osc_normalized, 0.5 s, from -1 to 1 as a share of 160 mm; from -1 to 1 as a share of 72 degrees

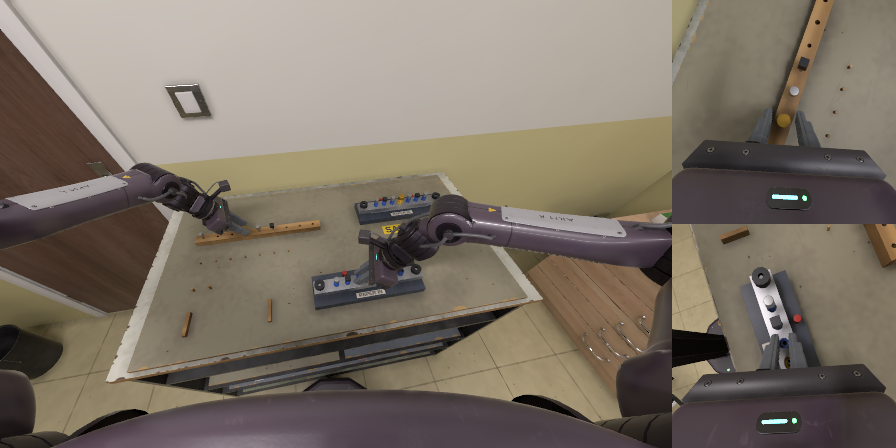R 408 -71 80, 6 50 -87, 99 -12 0, 13. L 604 286 61, 20 -46 -87, -92 -39 0, 33. Base. Head -2 50. Camera 134 -1 627, 64 -2 -77, -3 -100 0

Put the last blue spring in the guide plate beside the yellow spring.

[-0.005, 0.001, -0.008, -0.001, 0.002, -0.001, 0.51, 0.001, -0.002, 0.001, 0.000, 0.000, 0.000, 0.99, 0.000, 0.000, 0.000, 0.000, 0.000]
